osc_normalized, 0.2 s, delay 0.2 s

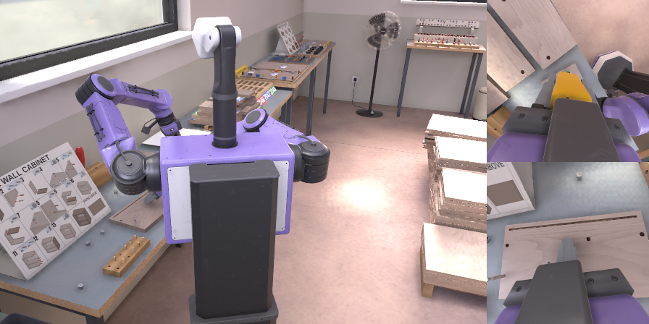R 483 242 836, 33 60 -73, 88 -48 1, 0. L 575 123 999, 8 -25 -96, -96 -29 -1, 46. Base. Camera -989 126 1663, 89 -15 -42, -16 -99 1

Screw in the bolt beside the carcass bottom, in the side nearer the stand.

[0.000, 0.000, 0.000, 0.000, 0.000, 0.000, 1.00, 0.004, -0.001, -0.004, 0.000, 0.000, 0.000, 0.23, 0.000, 0.000, 0.000]
